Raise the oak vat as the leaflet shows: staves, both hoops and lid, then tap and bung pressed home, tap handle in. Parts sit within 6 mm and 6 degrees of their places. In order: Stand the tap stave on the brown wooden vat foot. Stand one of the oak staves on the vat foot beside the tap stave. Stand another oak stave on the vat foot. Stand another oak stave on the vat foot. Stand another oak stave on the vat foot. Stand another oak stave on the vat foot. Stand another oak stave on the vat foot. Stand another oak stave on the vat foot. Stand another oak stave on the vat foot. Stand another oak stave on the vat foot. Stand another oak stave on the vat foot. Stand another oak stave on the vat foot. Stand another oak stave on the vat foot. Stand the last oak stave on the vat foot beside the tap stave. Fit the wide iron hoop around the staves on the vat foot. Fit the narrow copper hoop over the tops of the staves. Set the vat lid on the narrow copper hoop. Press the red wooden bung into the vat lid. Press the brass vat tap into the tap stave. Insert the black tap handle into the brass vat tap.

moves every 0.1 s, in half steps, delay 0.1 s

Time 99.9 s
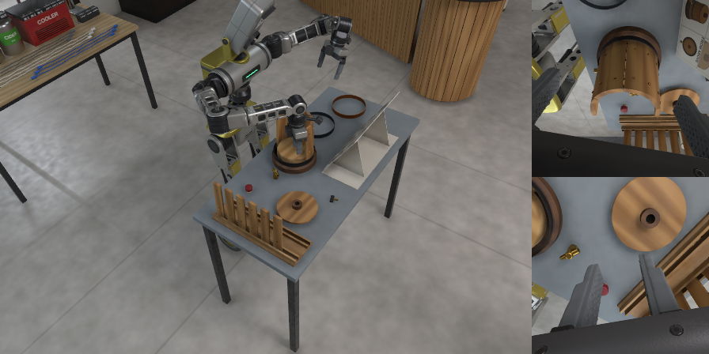C547 R508809558499600497518497402036e436754547 L548786666471594481555500417110e552768739

R465508372498544500500e464508489
R465508372498544500500e473504493
R466508373498544500500
R465510372496544501500
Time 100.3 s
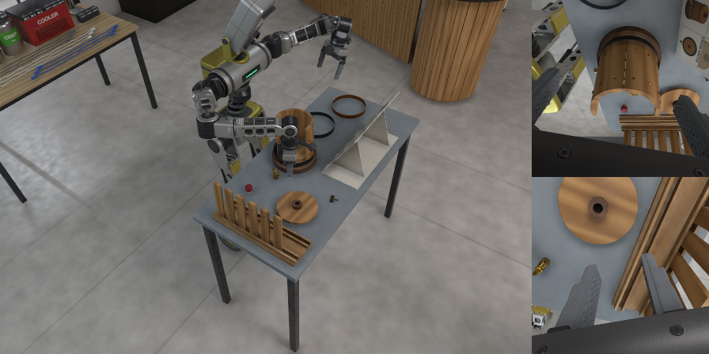C547 R500810530498600496484496401040e430756545 L548786666471594481555500416110e552768739

R465514372496544501500
R466520377496544499500
R471530392496540499500
R479538414496532499500
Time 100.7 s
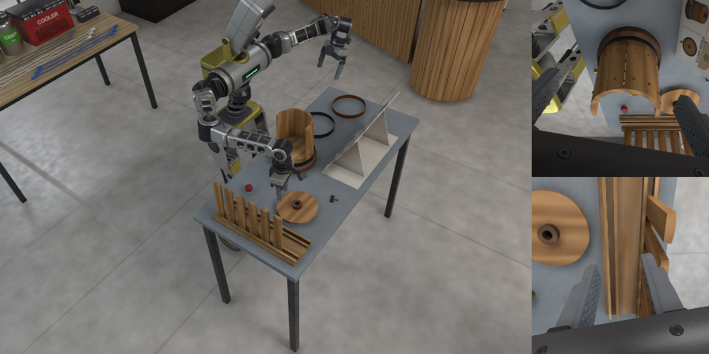C547 R492814504497600496453495412040e434761545 L548786666471594481555500417110e552768739

R488538449498522500500
R496530479498512500500
R503516496
hold
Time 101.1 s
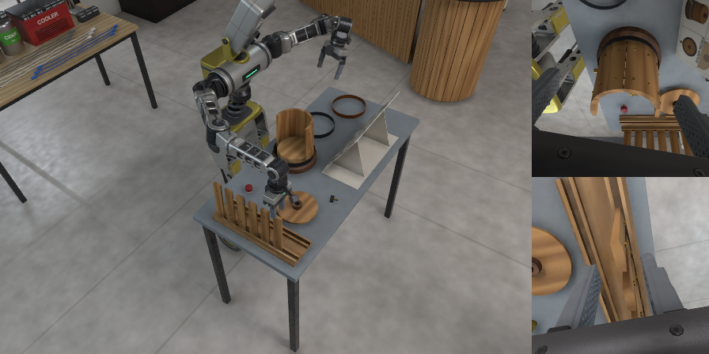C547 R489821494496600495441494420040e438764545 L548786666471594481555500417110e552768739

hold
hold
R500522500500500500497
R498544500500498502488
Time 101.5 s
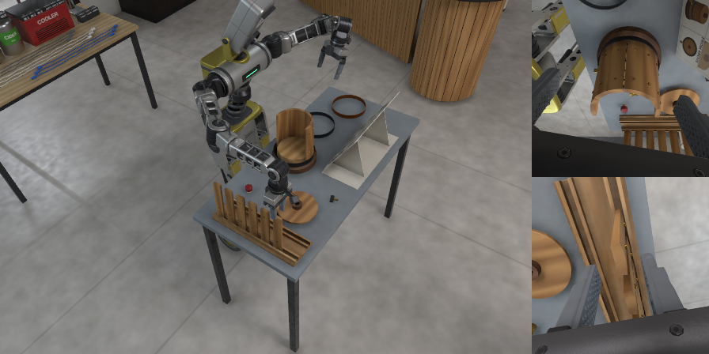C547 R489821494496600495441494420040e437765545 L548786666471594481555500417110e552768739

R498552500
R498544498500500500496
R498528498
R500512500498500500476
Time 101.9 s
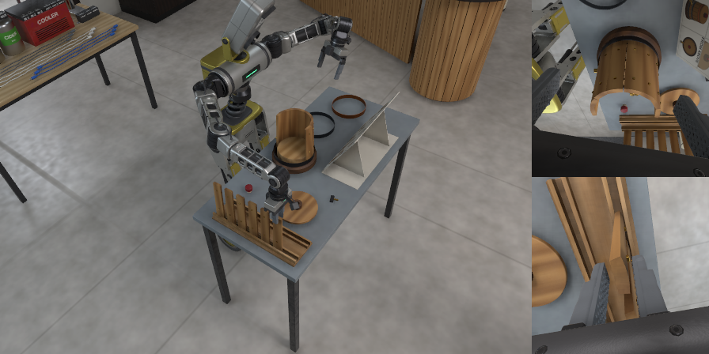C547 R489831494495600495441493419024e438769545 L548786666471594481555500417110e552768739

R502504500
R500502500500500500500
hold
hold
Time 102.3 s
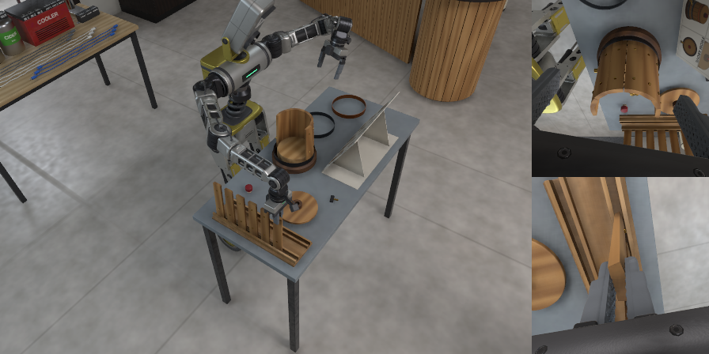C547 R489832494495600494441493419011e438770545 L548786666471594481555500416110e552768739

R500492500
R500478502
R504452509500496498500
R509434524500492500500
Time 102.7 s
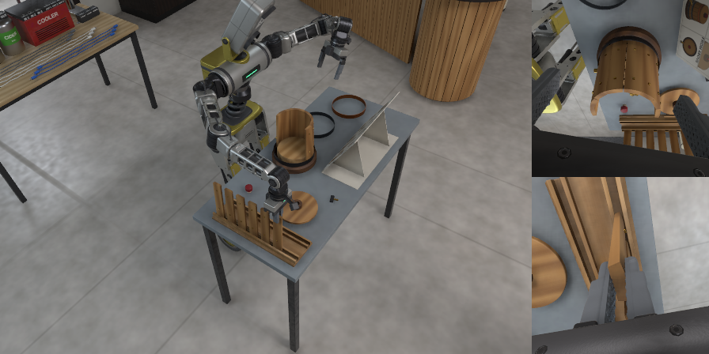C547 R489828495496600494442493419011e437767545 L548786666471594481555500416110e552768739

R522444564502480500500
R527466597504472501500
R531484619504466499500e464476497
R531492629504464499500e476480499
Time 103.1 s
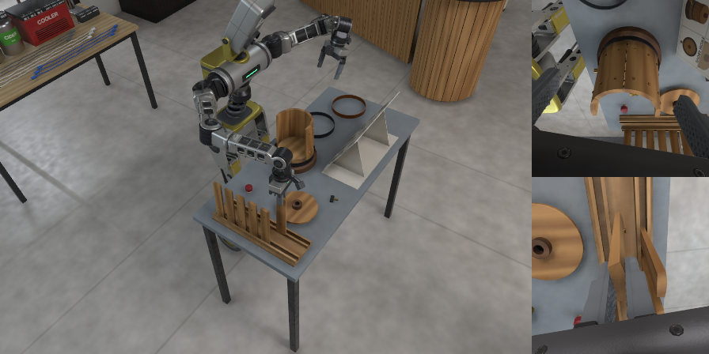C547 R494819513497600495458494409011e430761544 L548786666471594481555500416110e552768739

R528496634504464501500e492488500
R528494634504464501500e504488503
R524492633504464499500
R520488635504464499500
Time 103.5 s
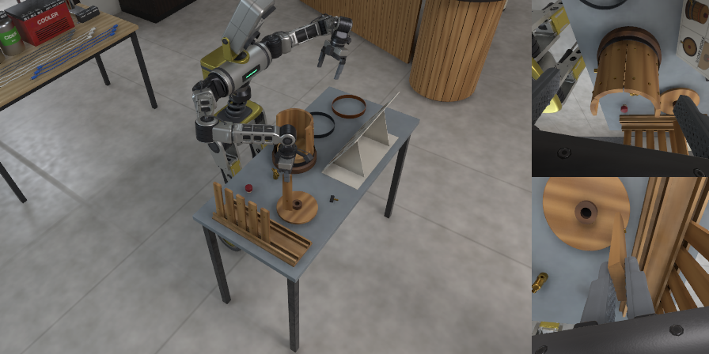C547 R500818538498600495481495402011e429759544 L548786666471594481555500417110e552768739

R515486636502464500500
R513484635502466500500
R513486635502466498500
R514486633502466498500e553478521
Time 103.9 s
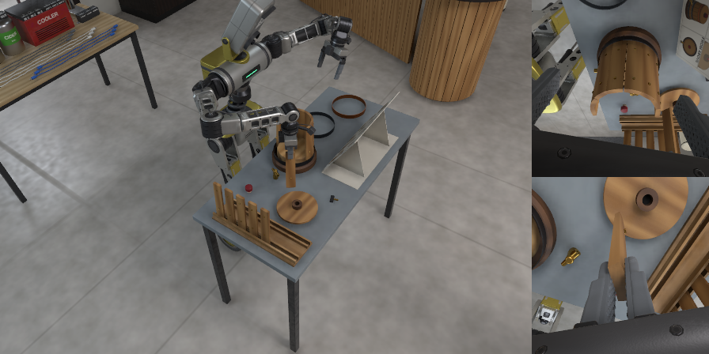C547 R503815566499600496507496400011e434756546 L548786666471594481555500416110e552768739

R518488634502466500500e567476530
R522492633502468500500e578480538
R534500617500472500500
R545504593500476498500
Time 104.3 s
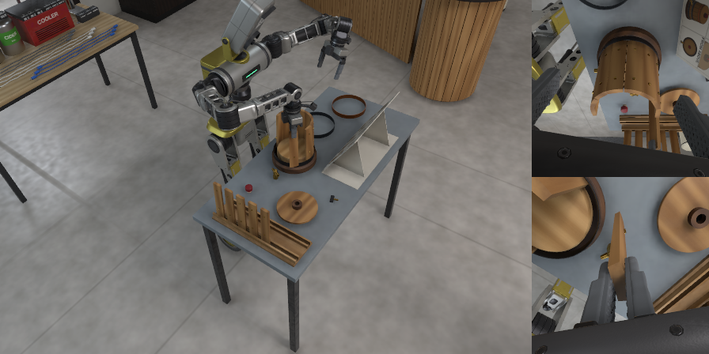C547 R509813597501600496533496406011e452751554 L548786666471594481555500416110e552768739

R541508557502484500500
R529508526
R517506507
R506502501
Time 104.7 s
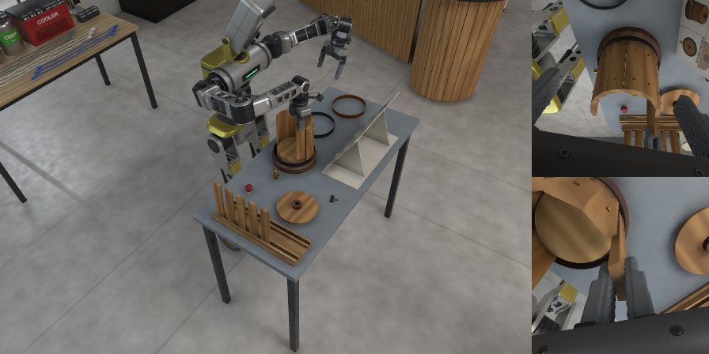C547 R515814606500600497540497408011e461752560 L548786666471594481555500416110e552768739

hold
hold
R504508501
R505518503
R504528503
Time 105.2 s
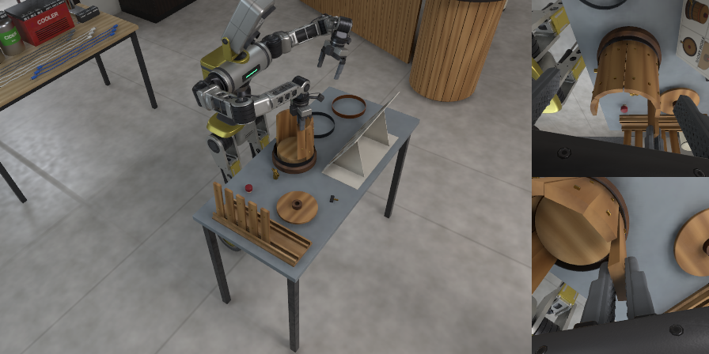C547 R516816606501600497540497408011e462753560 L548786666471594481555500416110e552768739

R502534500
R500536500
R500532500
R500522500
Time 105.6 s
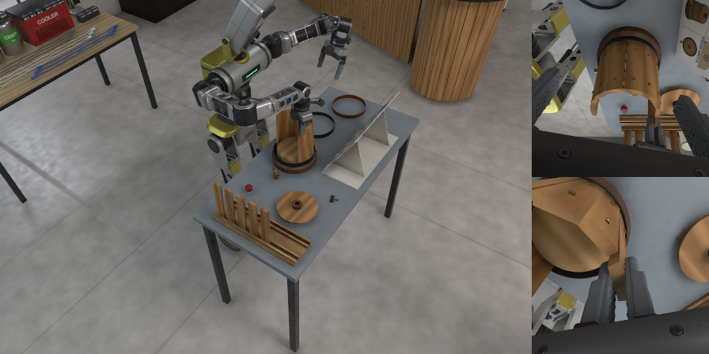C547 R517823606501600497540497408011e463757560 L548786666471594481555500417110e552768739

R500514500
hold
hold
R500502500500500498510
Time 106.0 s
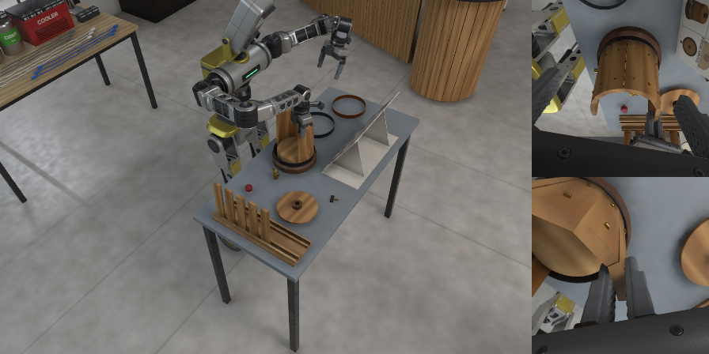C547 R517825606501600497540497408011e463758560 L548786666471594481555500417110e552768739

R500502500500500498504
R500500500500500500500
hold
R500500500
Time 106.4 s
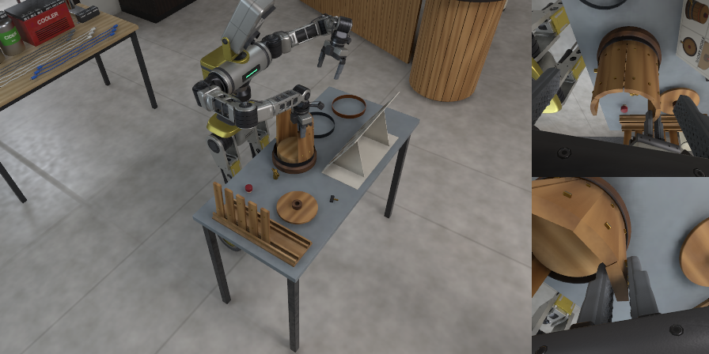C547 R517825606501600497540497408015e463758560 L548786666471594481555500417110e552768739

R500496500
R500488500
R500474500
R500462502
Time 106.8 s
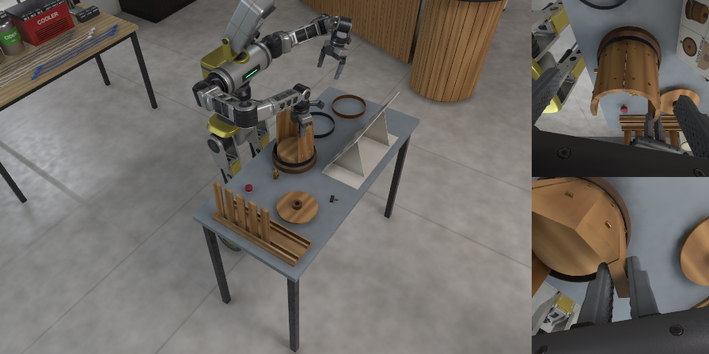C547 R517823606501600497540497408015e463756560 L548786666471594481555500417110e552768739

R498452502
R497446495500502500500
R488444469500512500500
R476446438500522500506
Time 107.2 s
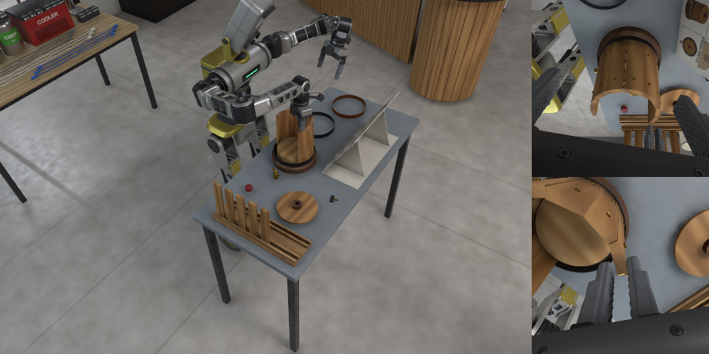C547 R516813605501600497538497408015e462753560 L548786666471594481555500417110e552768739

R465464409500528502500e430482461
R460486394500530502509
R458502385500532502500
R456508383498532502505
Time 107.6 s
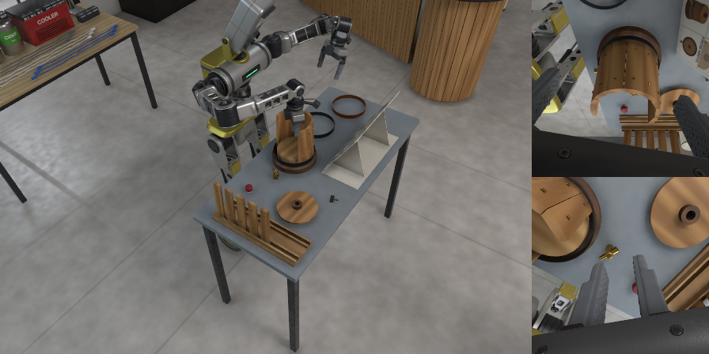C547 R508807585500600497518497402026e448749553 L548786666471594481555500416110e552768740

R458510385498532500500
R457508387498532500505
R458508385498532502500
R458510383498530502505e445512489
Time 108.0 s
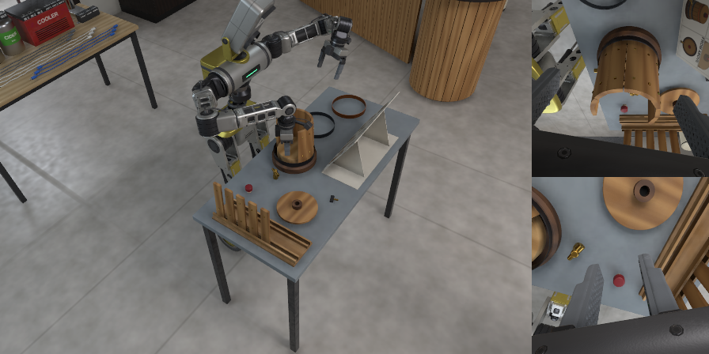C547 R499808560499600496494496400036e431753546 L548786666471594481555500417110e552768740

R458510383498530500500e446508493
R458508385498532500500
R458508385498532502500
R460510386498532502500
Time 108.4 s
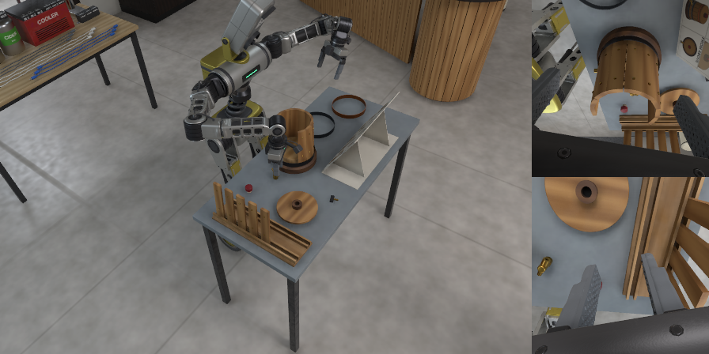C547 R489810535498600496471495405041e419756544 L548786666471594481555500417110e552768739

R459516388498532500500
R459520390498530500500
R463530403496528499500
R472540425496524501500
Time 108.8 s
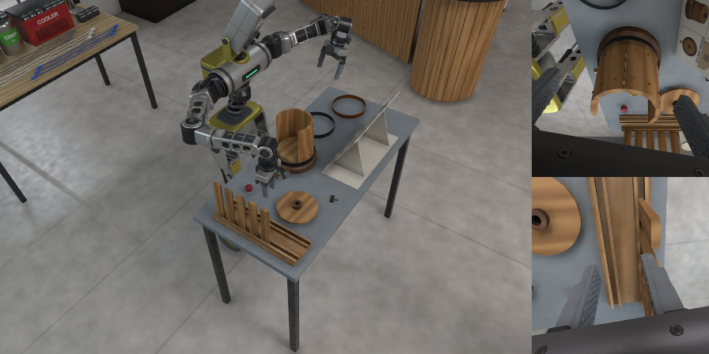C547 R480814511497600496450495414041e416759543 L548786666471594481555500417110e552768739

R484538456498516502500
R495528483
R501516496498502500500
hold
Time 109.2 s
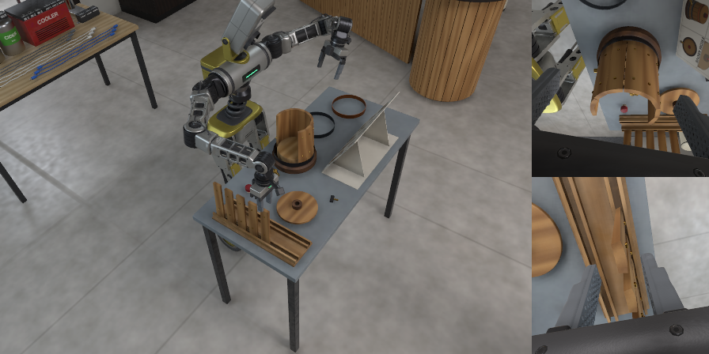C547 R477822503496600495441493419041e417763543 L548786666471594481555500417110e552768739

R500500500
hold
R500502500500500500497
R500522500
R498542500500498500491
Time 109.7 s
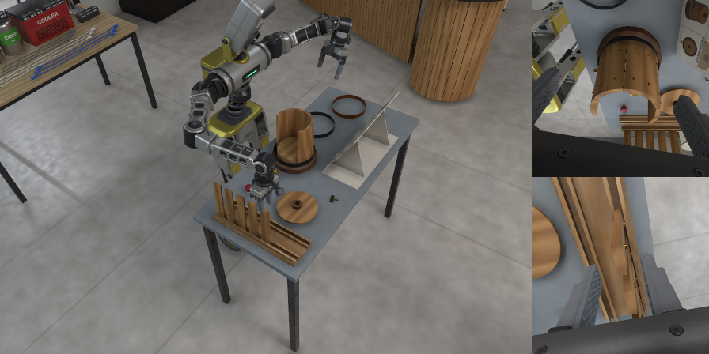C547 R477822503496600494441493420038e417764543 L548786666471594481555500417110e552768739

R496548497e502510498
R498544498500500500496
R500528498
R500514500500500500476
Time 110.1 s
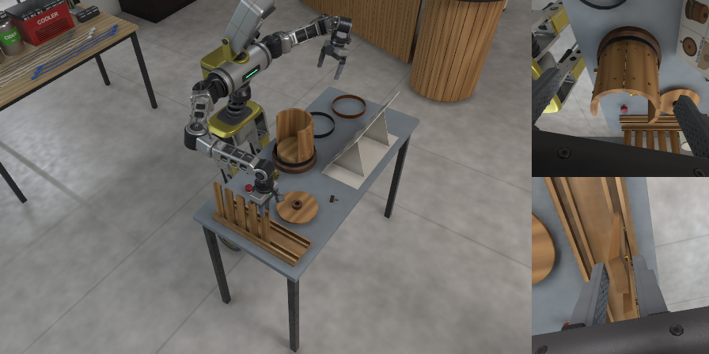C547 R476832503495600495442493419025e418766542 L548786666471594481555500417110e552768739

R500504500
hold
hold
R500500500
R500492500
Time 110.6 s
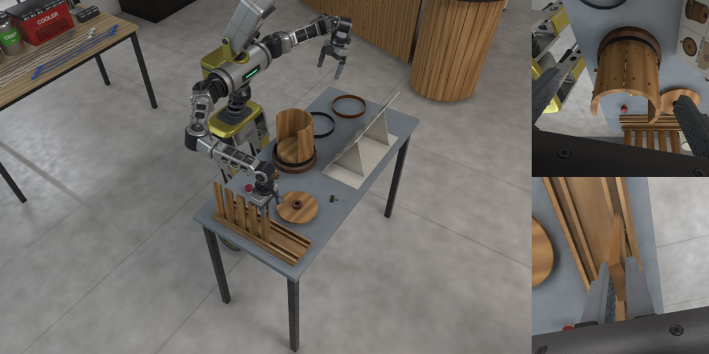C547 R477832503495600494442493419011e418766542 L548786666471594481555500416110e552768739

R500478500
R503454507500498500500
R506436520500496500500
R519444557502490498500
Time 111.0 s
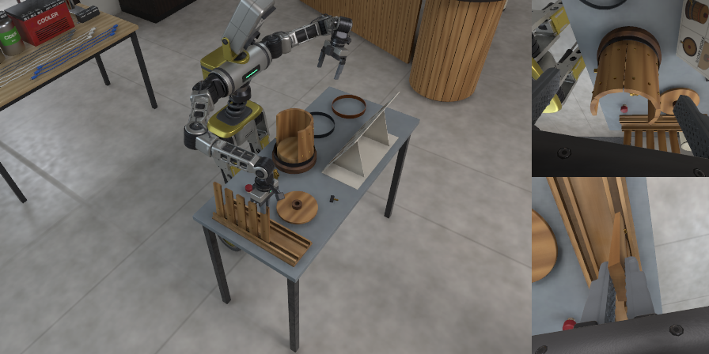C547 R477824505496600494443493418011e417763543 L548786666471594481555500417110e552768739

R530462594502484498500
R534480615502480500500
R533490621504480501500
R532496623504480499500e510486502
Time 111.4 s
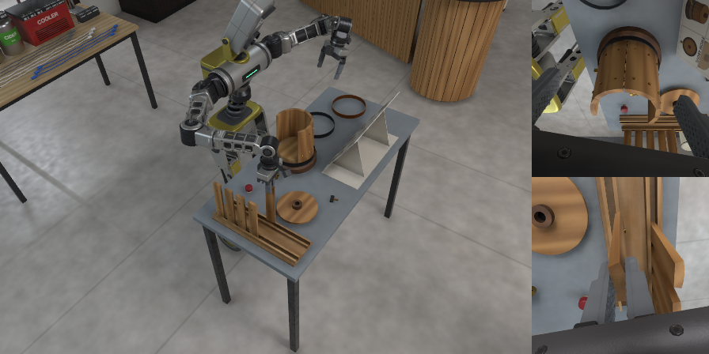C547 R484818527497600495454494411011e415761543 L548786666471594481555500416110e552768739

R530496624504480499500
R528494624502480500500
R526492624502480500500
R522490623502480500500
